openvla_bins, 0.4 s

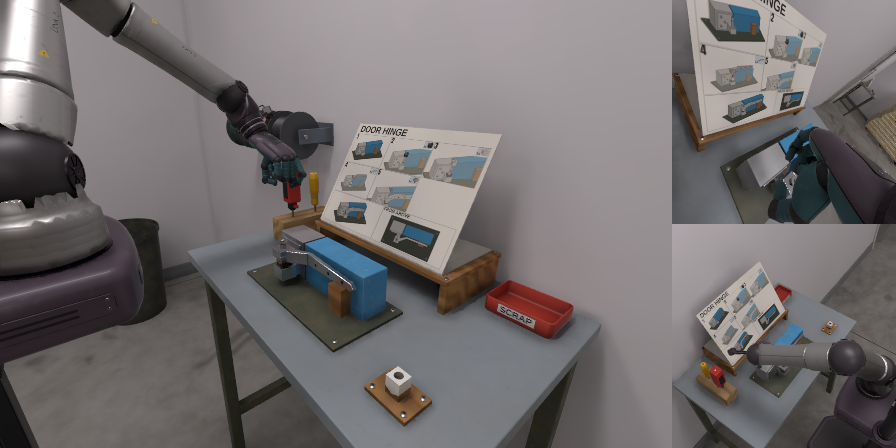R -128 -86 817, -1 93 36, 93 15 -35, 20, tips 17 23 106, 17 71 108, 6 44 75, -10 40 66, -21 40 59. Base. Camera 416, -1 -94 -35

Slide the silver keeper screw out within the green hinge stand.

131 158 95 127 180 146 52 128 128 128 128 128 128 128 128 128 128 128 128 128 128 128 128 128 128
